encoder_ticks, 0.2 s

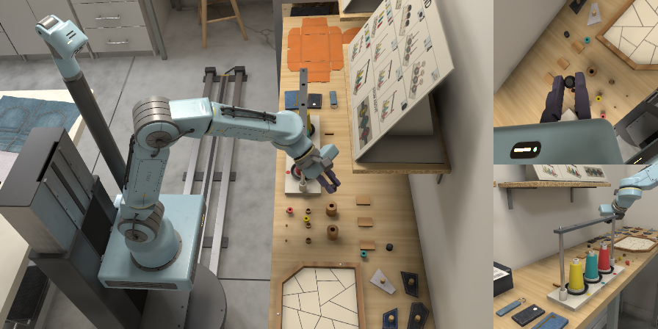R joints 2 15 20 106 -76 52 -99, 597 31 183, 60 -40 -69, -60 -80 -5, 17. Torso joints 404. Base. Camera 538 -698 1169, -13 63 -77, 99 9 -10
2068,2220,2273,3258,1181,2639,927,17,404,0,0,2048

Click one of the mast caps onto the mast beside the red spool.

2031,2184,2290,3230,1216,2745,865,0,404,0,0,2048
